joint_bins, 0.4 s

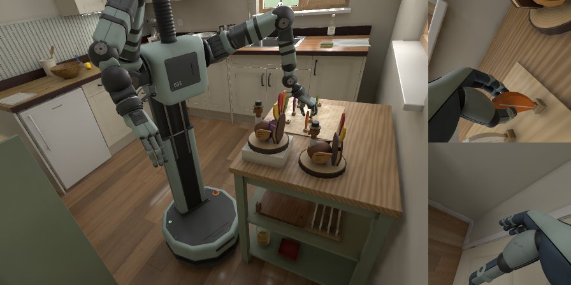R joints 156 -14 -41 128 -42 -1 -11, 453 -294 355, 0 0 -100, 100 0 0, 81, tips 13 -10 103, 18 89 104, 3 90 105, -11 90 102. L joints 121 35 -39 111 -28 32 -30, 361 527 109, -6 14 -99, -93 -37 0, 20, tips 13 -22 104, 20 -55 106, 5 -56 105, -8 -34 55. Torso joints 812. Base. Camera 977 -443 699, -71 45 -55, 60 79 -11

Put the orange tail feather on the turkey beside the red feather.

128 128 128 128 128 128 128 255 128 128 128 128 128 128 128 128 128 128 128 128 124 130 131 126 129 130 129 21 128 124 128 128 134 128 128 133 128 128 128 128 128 128 128 128
